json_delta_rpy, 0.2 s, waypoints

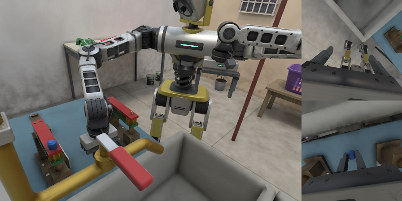R 537 -218 59, 0 0 -100, 85 -53 0, 22. L 294 121 278, 0 0 -100, 0 -100 0, 110. Base. Camera 942 42 568, -85 -20 -49, -26 96 6

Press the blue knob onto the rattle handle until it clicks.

{"right": {"position": {"x": -33.1, "y": 11.3, "z": 46.0}, "rotation": {"roll": 0.0, "pitch": 0.3, "yaw": -0.1}, "grip": 0.00}, "left": {"position": {"x": -0.2, "y": 0.2, "z": 0.0}}}
